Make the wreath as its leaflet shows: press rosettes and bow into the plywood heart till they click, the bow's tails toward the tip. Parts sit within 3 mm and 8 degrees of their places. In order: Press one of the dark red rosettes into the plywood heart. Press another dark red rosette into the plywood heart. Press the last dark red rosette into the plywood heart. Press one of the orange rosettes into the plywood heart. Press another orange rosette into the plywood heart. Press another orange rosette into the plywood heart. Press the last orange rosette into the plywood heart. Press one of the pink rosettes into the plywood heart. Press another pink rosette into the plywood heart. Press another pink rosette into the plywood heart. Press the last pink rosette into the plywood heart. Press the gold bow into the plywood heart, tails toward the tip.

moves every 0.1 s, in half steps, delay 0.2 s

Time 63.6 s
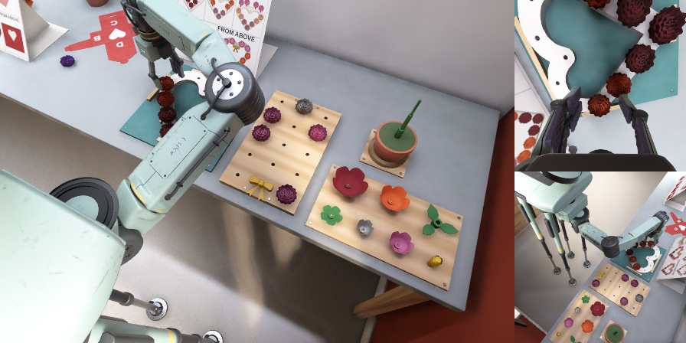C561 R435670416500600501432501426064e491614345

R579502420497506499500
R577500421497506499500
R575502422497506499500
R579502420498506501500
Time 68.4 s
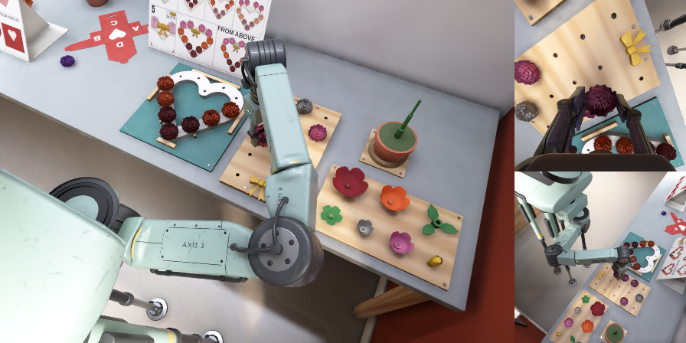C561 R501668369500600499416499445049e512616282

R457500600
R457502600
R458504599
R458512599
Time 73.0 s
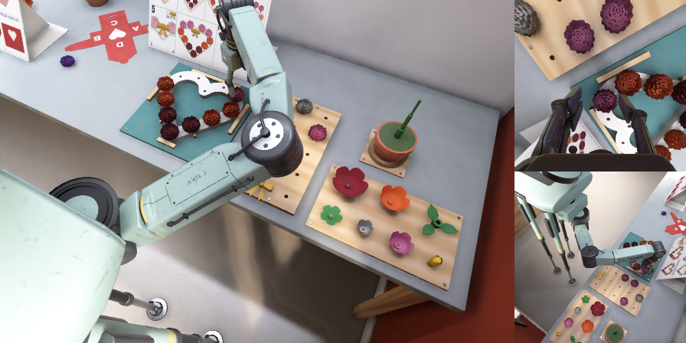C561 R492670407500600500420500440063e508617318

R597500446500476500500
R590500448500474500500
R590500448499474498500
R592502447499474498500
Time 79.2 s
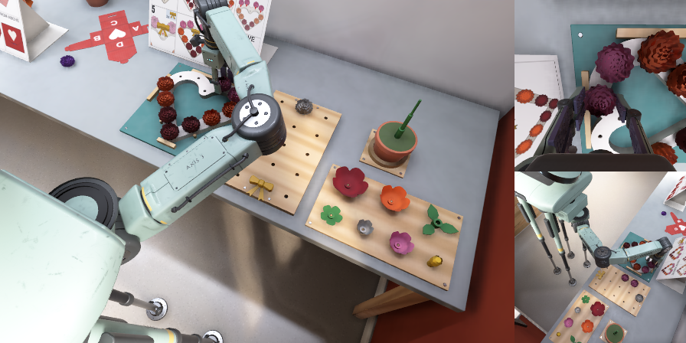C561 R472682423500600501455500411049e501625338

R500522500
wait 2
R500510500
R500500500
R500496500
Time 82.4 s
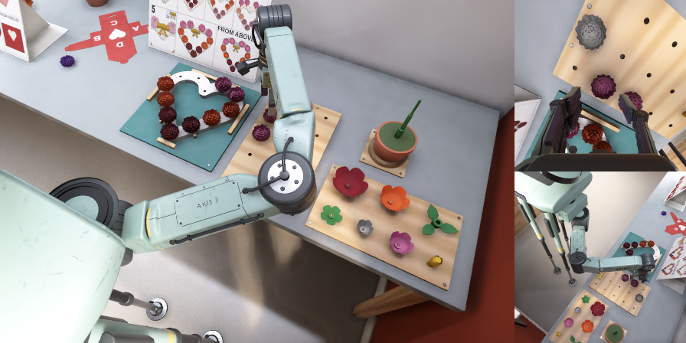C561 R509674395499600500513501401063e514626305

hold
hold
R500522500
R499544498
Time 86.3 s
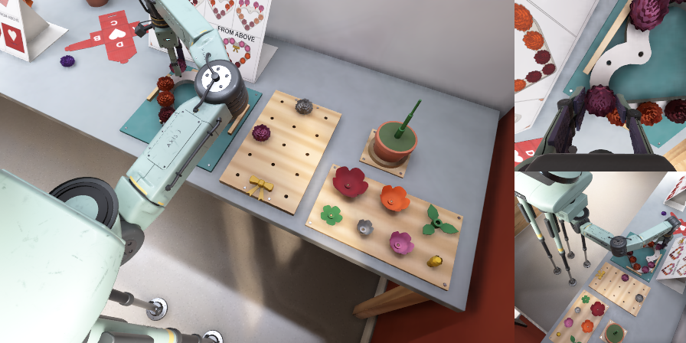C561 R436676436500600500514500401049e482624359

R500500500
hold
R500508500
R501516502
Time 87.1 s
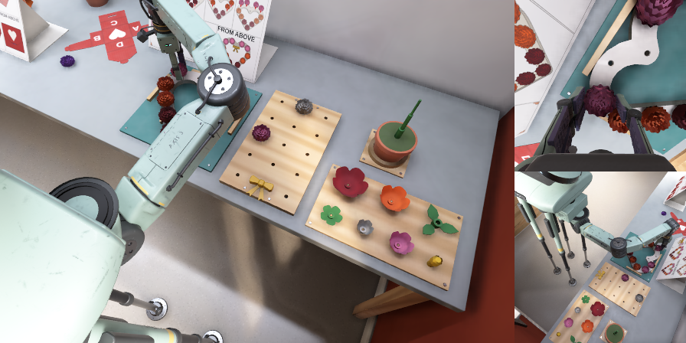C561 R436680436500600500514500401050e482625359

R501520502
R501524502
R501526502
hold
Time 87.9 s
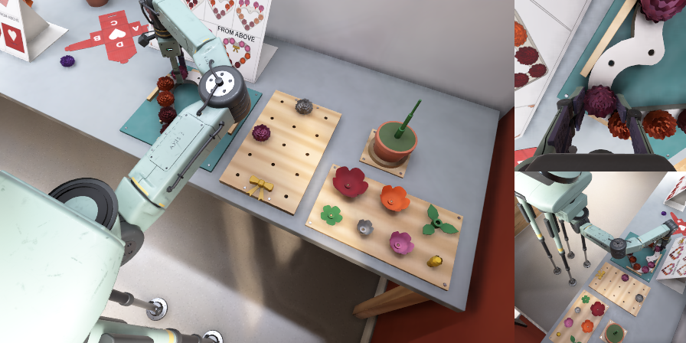C561 R436682436500600500514500401049e483627359

R501500502
R501496502
R501494502
hold
R501494502
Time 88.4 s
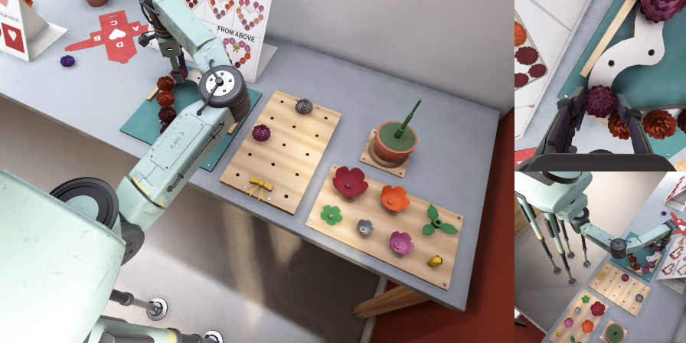C561 R436682436500600500514500401049e483626359

R501494502500500500500
hold
R501496502
R501500502
R501502502500500500511
R501504502
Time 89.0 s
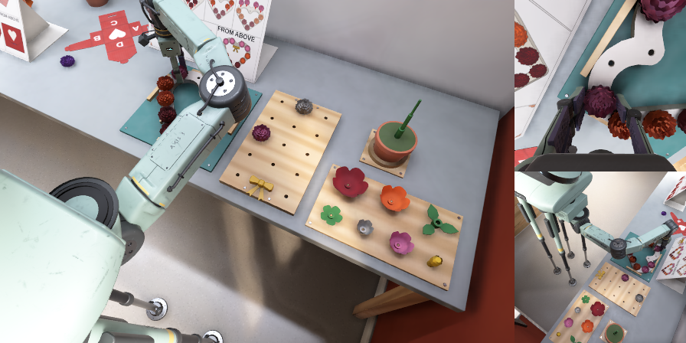C561 R436682436500600500514500401049e483626359

hold
hold
R500496500
R500478500
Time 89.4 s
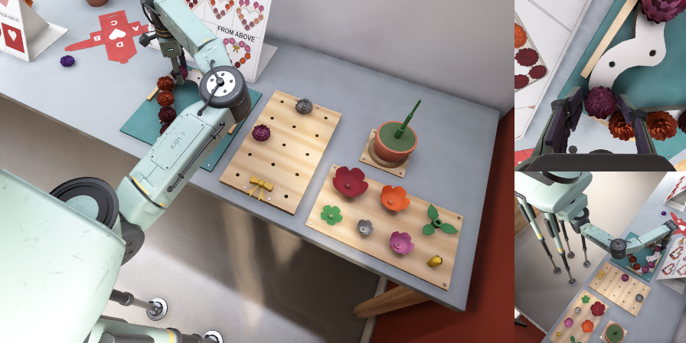C561 R436683436500600500514500401061e483627359

R502458496
R518444483
R538444467499504498503
R558462451500506500500
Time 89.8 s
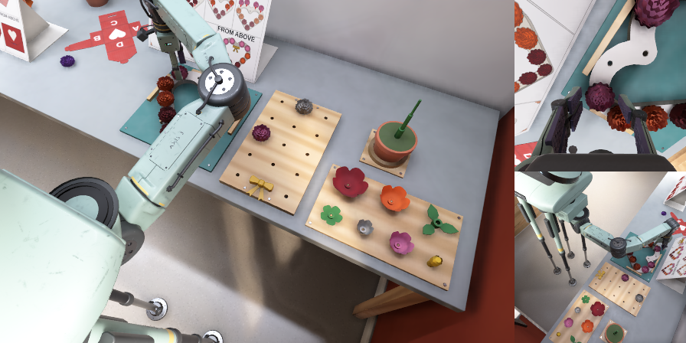C561 R438675434500600500514500401061e484623357

R572484439500506500500
R578496433498508501500
R578500430498508501500
R578502430497510499500
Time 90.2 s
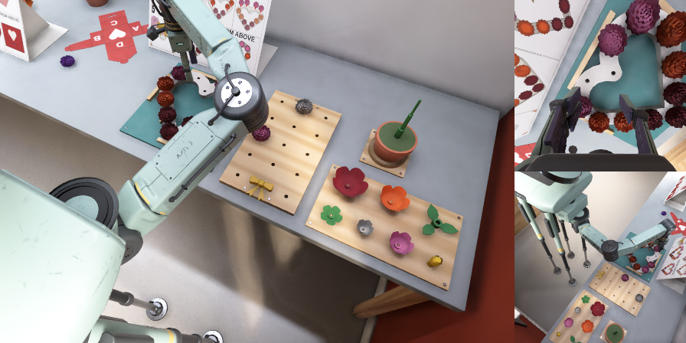C561 R452669422500600501509501400063e495620343

R578502433497510499500
R579500432499510498500
R579500432500510500500
R576500434498510501500
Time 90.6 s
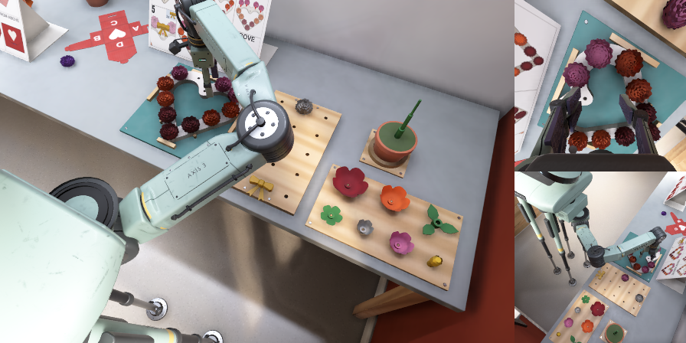C561 R469670407500600501502501400063e506620325

R578502433498510501500
R578502433497510499500
R579502432497508499500
R576506434500508500500
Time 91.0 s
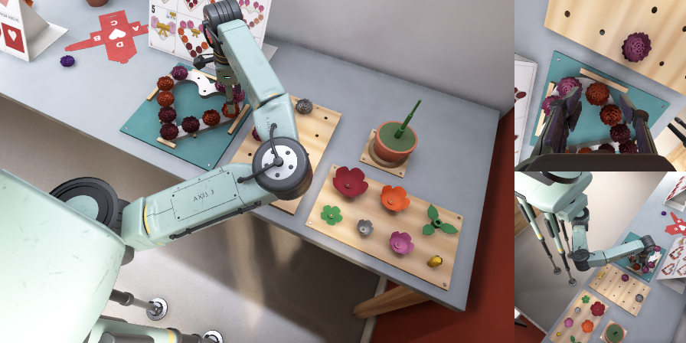C561 R486670392500600501494501400064e512621306

R571512437500508500500
R552522455497506499500
R529526475497504499500
R512520489
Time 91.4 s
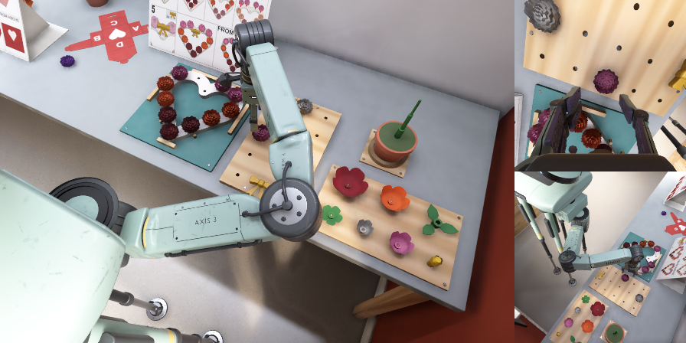C561 R500672379500600501489501401064e514624291

hold
hold
hold
R501522502
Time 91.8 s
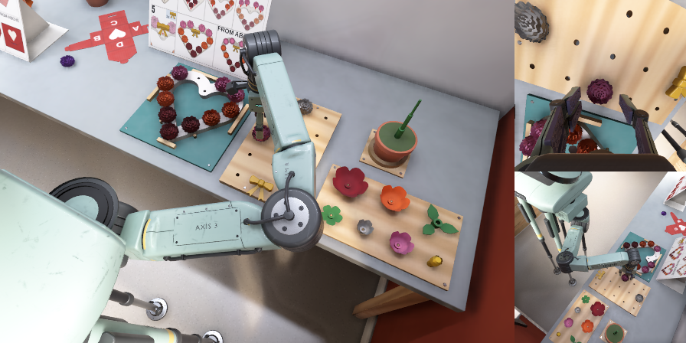C561 R501675378500600500488500401064e515625289

R501542502
R498546501
R498532501502500499480
R500518500
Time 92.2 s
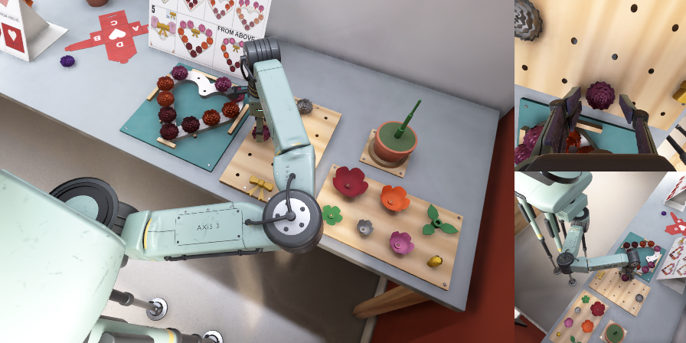C561 R501681378500600500488500401064e515629290

R502508499500500500500
hold
R500500500
hold
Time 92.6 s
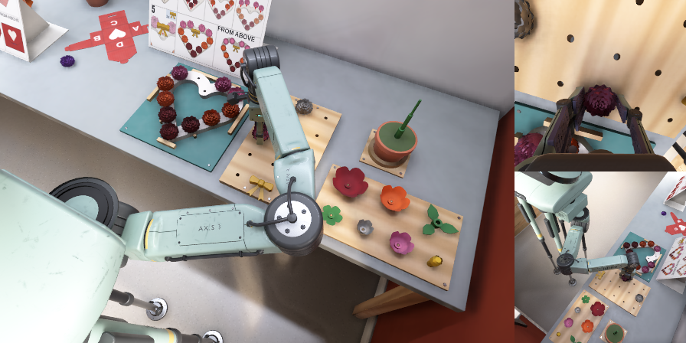C561 R502684378500600500488500401050e516630289

R500500500500500500493
hold
hold
R500478500
R497454502
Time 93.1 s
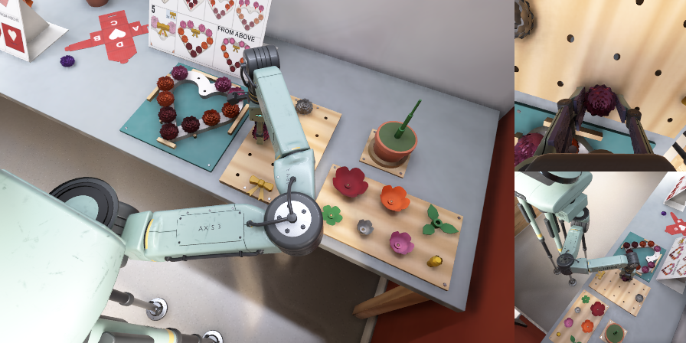C561 R502684378500600500488500401049e516630289

R487434513
R474432530
R453452551
R436478570
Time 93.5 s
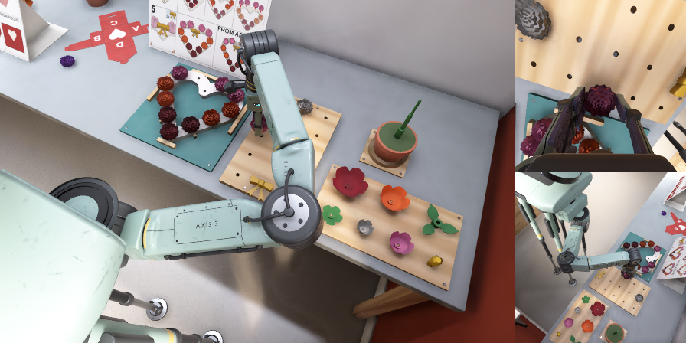C561 R499672381500600500488500401049e514623293

R428494578
R426498580
R428500578
R428502578
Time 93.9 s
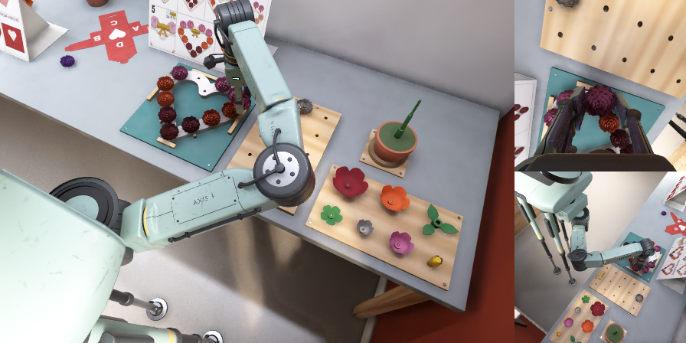C561 R484668398500600499488499401049e510620312

R428500578
R428500578
R429500577
R428504578
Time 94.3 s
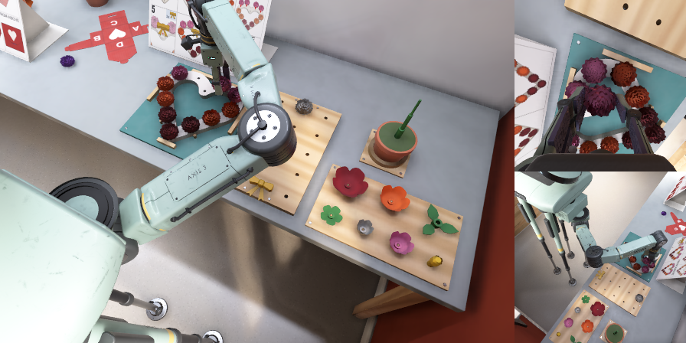C561 R468669415500600499488499401049e502619332

R431512576
R440524568
R460534544
R480540521
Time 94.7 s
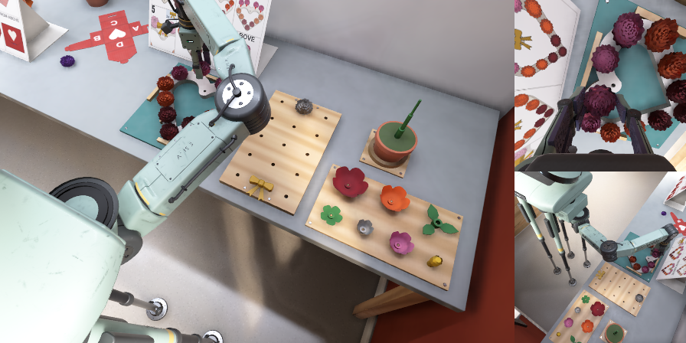C561 R453671431500600499488499401049e490620349

R495526506
hold
R500500500
hold
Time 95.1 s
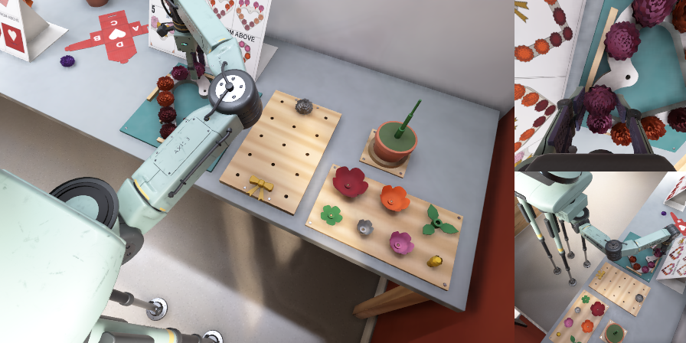C561 R451676434500600500488500401049e489623352

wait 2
R502508499
R502516499
R500520500
R500520500
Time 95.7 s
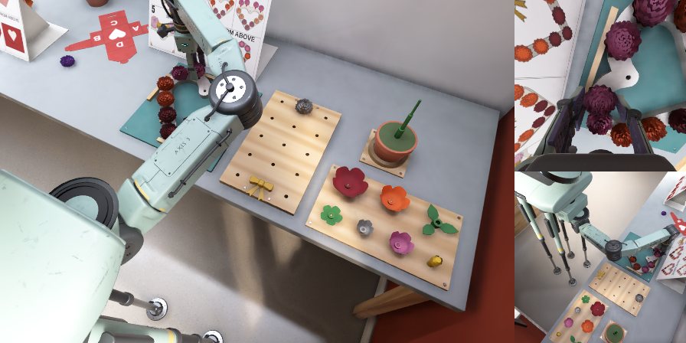C561 R451678434500600500488500401050e489624352

R500520500
R500522500
R500520500
R501524502
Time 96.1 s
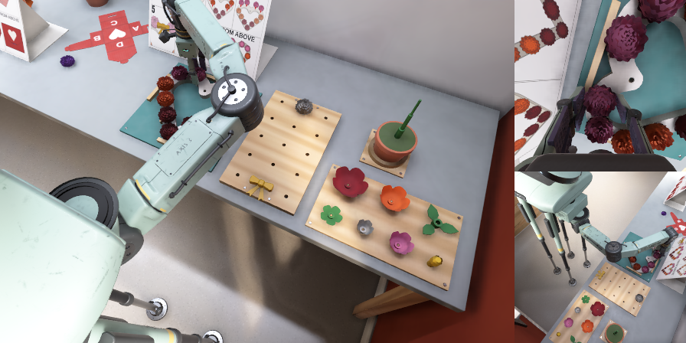C561 R451682434500600501488501401050e490626352

R501526502
hold
hold
hold
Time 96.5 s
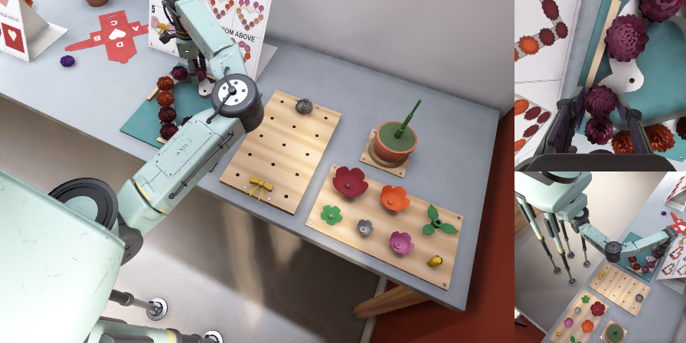C561 R451682434500600501488501401050e490626352

R500510500
R500500500
R498496501
R498494501
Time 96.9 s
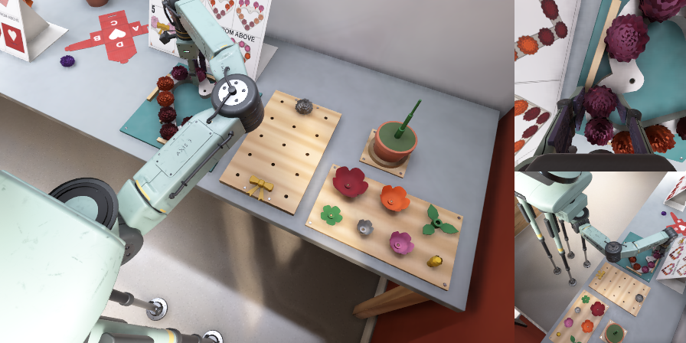C561 R451682434500600500488500401049e490626352

hold
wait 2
R500498500
R500502500498500501511
hold
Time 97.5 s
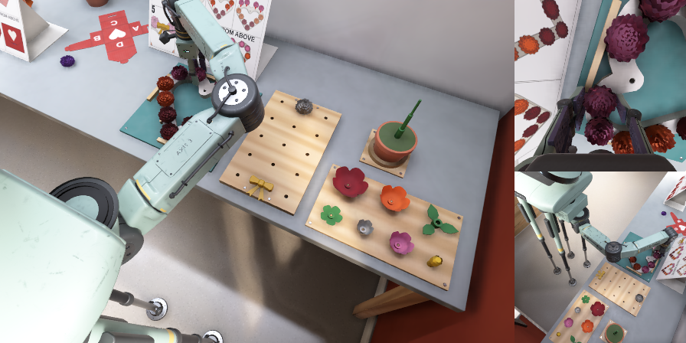C561 R451682434500600501488501401049e490626352

hold
hold
R500498500
R500478500
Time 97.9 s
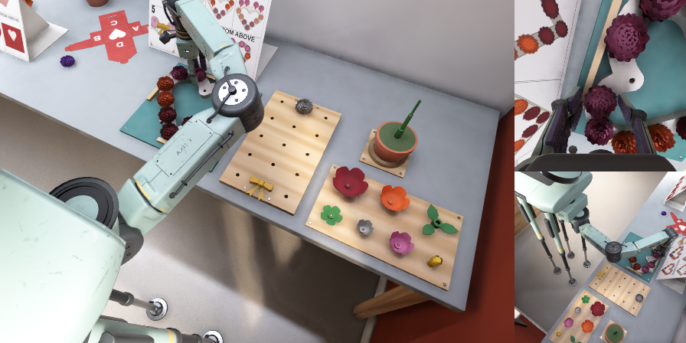C561 R451682434500600500488500401060e490626352

R502454496
R515442473500502500500
R529446444500504500472
R544466422500506500500
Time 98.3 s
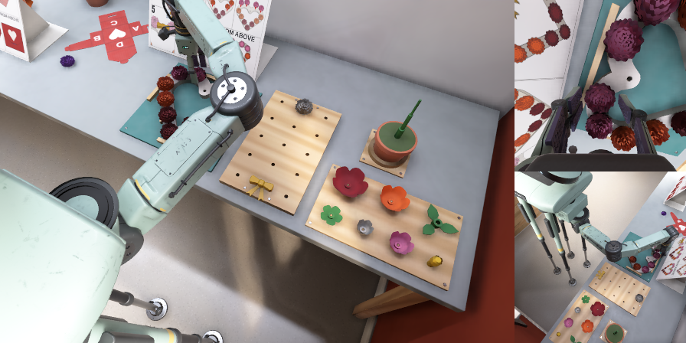C561 R451676433500600500488500401061e491622350

R551486407500508500500
R553498401500510500500
R552500402498510501500
R552502399496510501500
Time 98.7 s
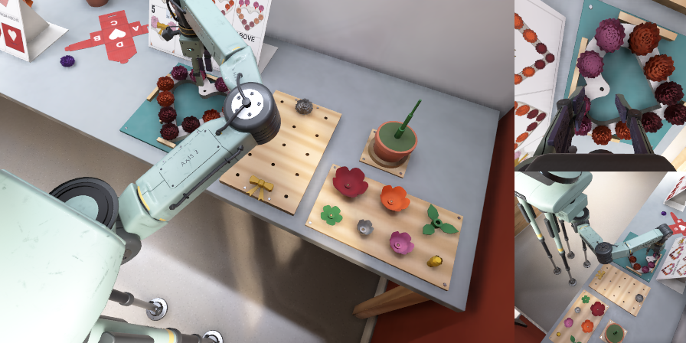C561 R461669415500600501483501401042e502618332

R553502401497510499500
R553502401498512501500
R553502401498514501500
R552502402498512501500
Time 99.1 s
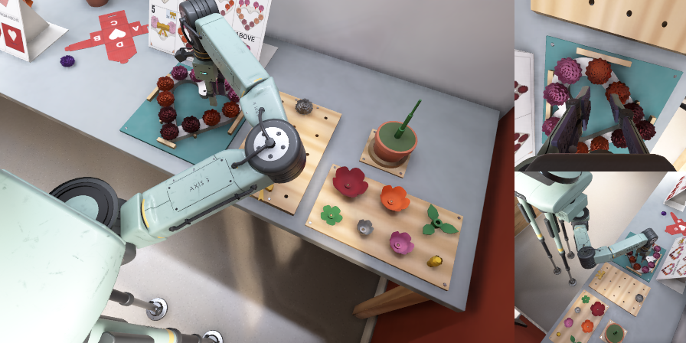C561 R472669394501600501476501403033e511618309

R552502402498512501500
R553500401498512501500
R553500401497512499500
R553502401497510499500
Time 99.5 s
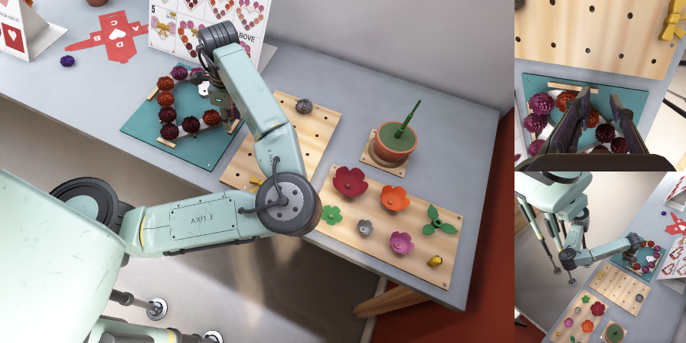C561 R482670375500600501467501405033e513619290

R553502401498510501500
R552506402498510501500
R546510411497508499500
R538520431497506499500
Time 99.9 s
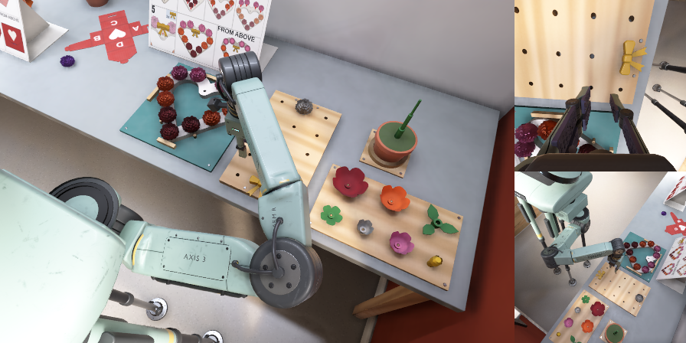C561 R495670351500600501459501409033e509625260

R524524457498504501500
R511518480
hold
R500500500499502498500
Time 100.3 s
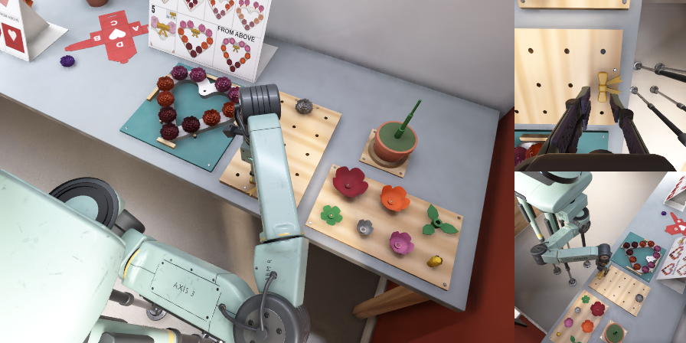C561 R501674338499600501455500411033e505629249

hold
R500500500500500500500
R500504500
R500522500
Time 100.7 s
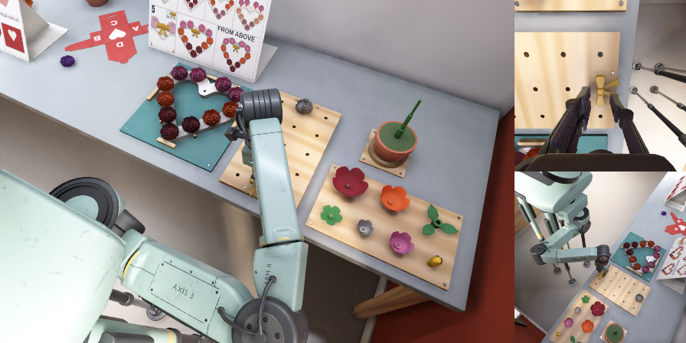C561 R502674338500600500455500411032e505629249

R500540500
R500542500
R500534500500498500468
R500520500
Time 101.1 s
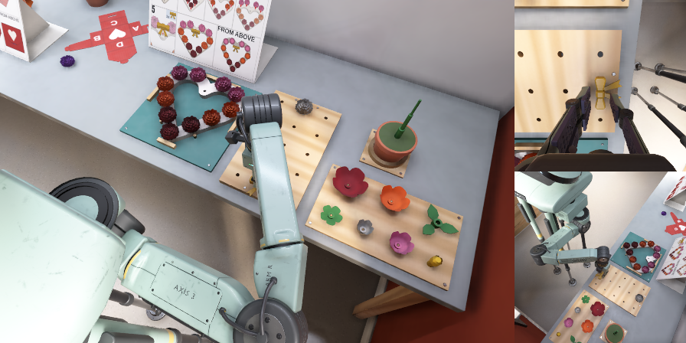C561 R502680338500600500455500411033e506632249

R500508500
hold
hold
hold
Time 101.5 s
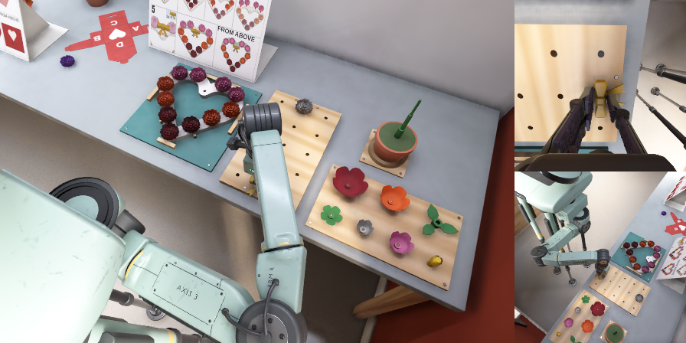C561 R502684338500600500456500410018e506634248

hold
hold
R500480500
R499456503
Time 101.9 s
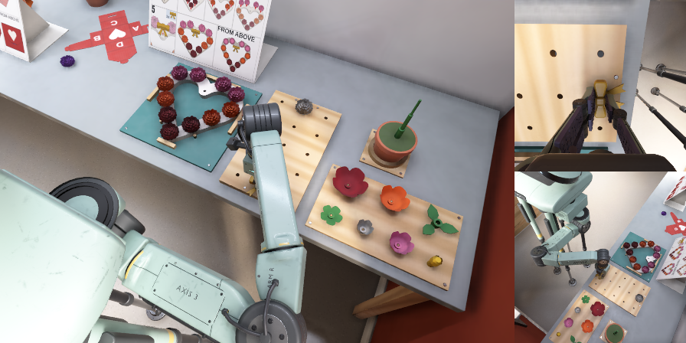C561 R502683338500600500456500410018e506634248

R492436513
R483430528
R471448556
R458476580
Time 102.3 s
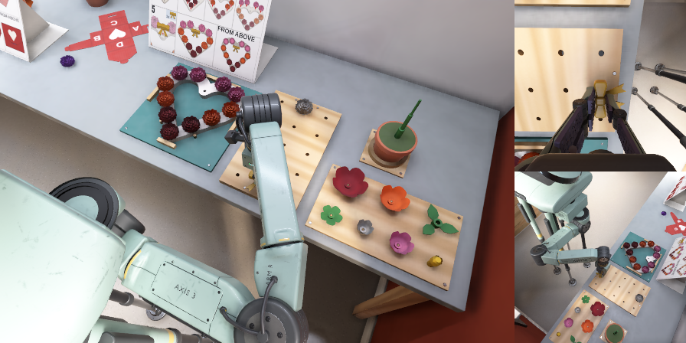C561 R500673340500600500456500410017e506627252

R450494590
R450498590
R450500590e510472597
R451500591
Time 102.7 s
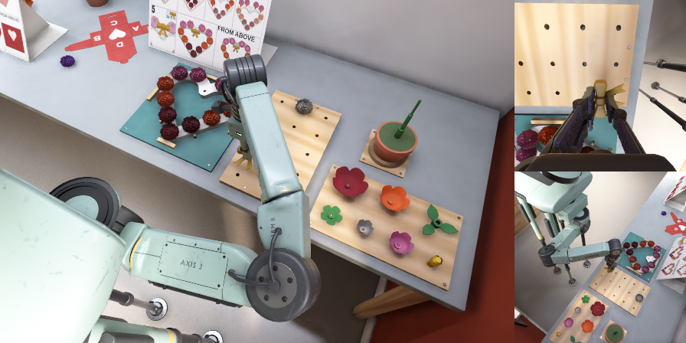C561 R491668357500600499456499410017e511620273

R451500591
R450500590
R450502590
R449500593
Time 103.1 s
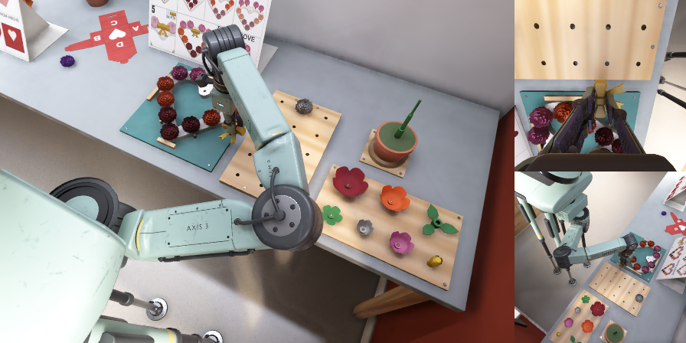C561 R481668376500600499456499410017e512615295

R451500591
R451500591
R453502590
R453504590
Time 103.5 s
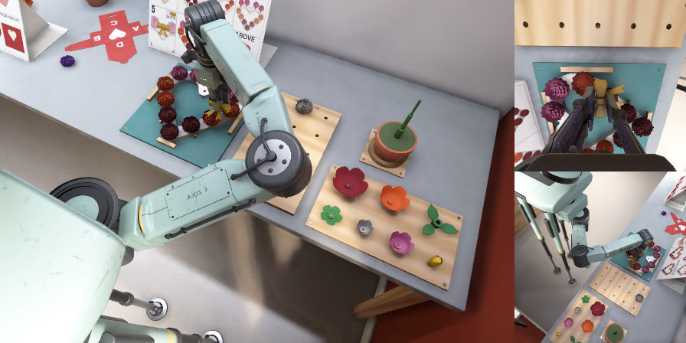C561 R470668396500600499456499410017e507614317

R455514586
R460526576
R475536549
R489538522
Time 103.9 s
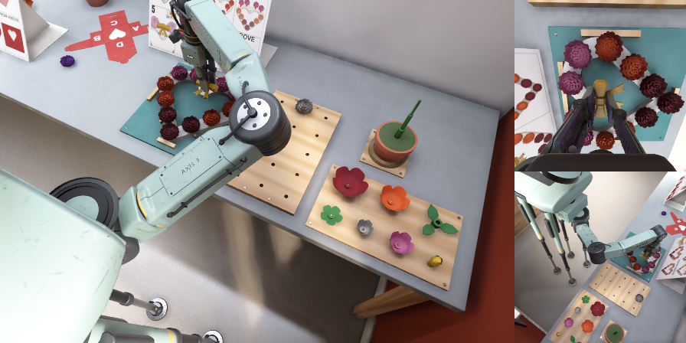C561 R460670415500600499456499410017e498616336

R499524506
hold
R500502500
hold
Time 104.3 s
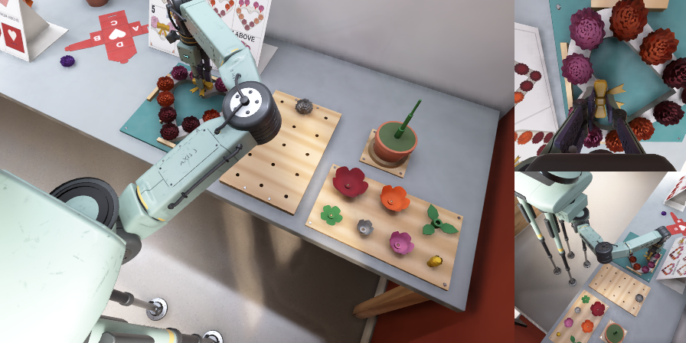C561 R457676420500600500456500410017e498618339

R500500500
hold
hold
R502500499
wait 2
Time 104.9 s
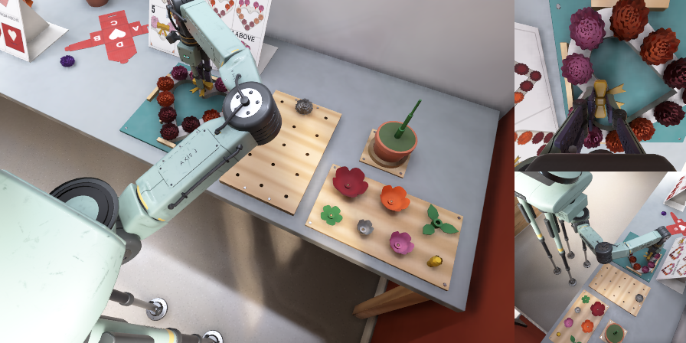C561 R457676420500600500456500410017e498618339

hold
R500508500
R500514500
R500520500
R500520500
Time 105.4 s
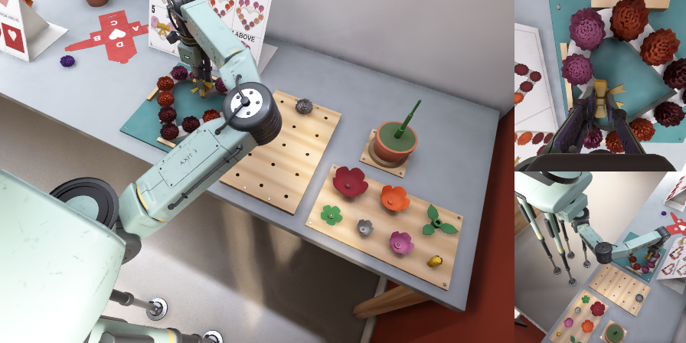C561 R457677420500600500456500410017e498619339

R500520500
R500520500
R500518500
R500524500
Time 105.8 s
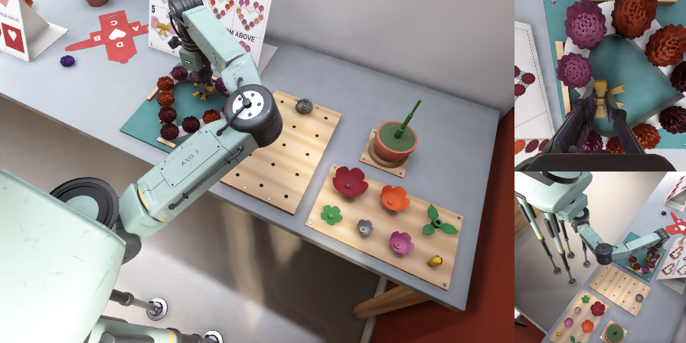C561 R457681420500600500456500410017e498620339

hold
R500524500
hold
hold
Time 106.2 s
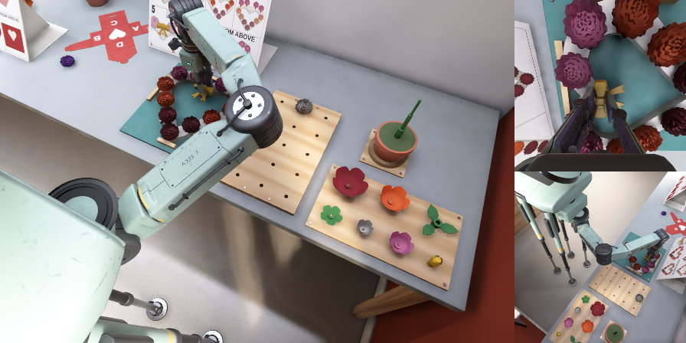C561 R457681420500600501456500410017e499621339

R500512500
R500500500
R500496500
R500494500
R500492500
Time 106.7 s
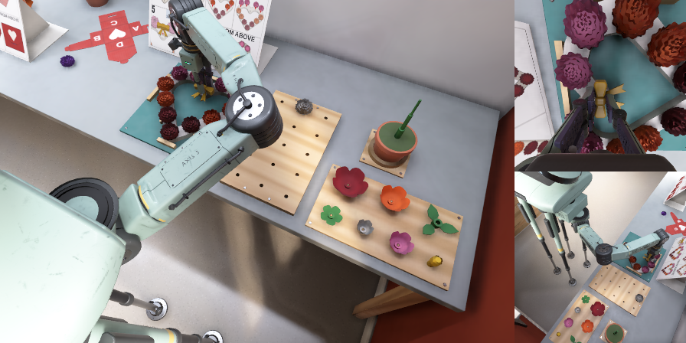C561 R457681420500600500456500410017e499621339

hold
hold
hold
R500502500
